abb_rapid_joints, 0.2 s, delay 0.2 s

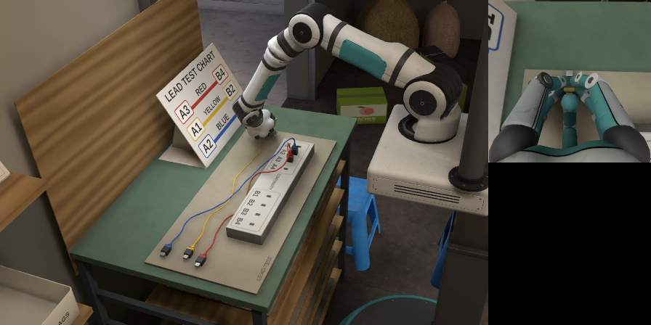R joints 12 65 84 -70 45 -81, 635 -289 29, 2 -68 -73, -60 58 -55, 18, tips 0 -15 147, 14 -5 147, 10 12 150, 13 -17 93, -15 -7 150. Torso joints 810. Base. Camera -49 1282 1122, 36 -73 -58, -91 -40 -8
MoveAbsJ [11.9,65.1,83.6,-69.8,44.7,-81.3], vmax, fine, tool0;
g_MoveTo 18.1;
Set_thumb [0.0,-14.5,146.7];
Set_index [14.0,-4.6,146.7];
Set_middle [10.4,11.6,149.9];
Set_ring [12.6,-16.8,93.1];
Set_little [-15.1,-6.7,150.2];
Set_torso [809.9];
Set_base [0.0,0.0,0.0];

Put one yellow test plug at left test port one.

MoveAbsJ [14.9,55.3,95.8,-78.3,32.2,-73.4], vmax, fine, tool0;
g_MoveTo 3.4;
Set_thumb [0.0,-14.7,146.7];
Set_index [12.6,-5.7,147.4];
Set_middle [3.5,5.0,145.9];
Set_ring [12.4,-17.1,93.7];
Set_little [-7.4,-1.2,146.5];
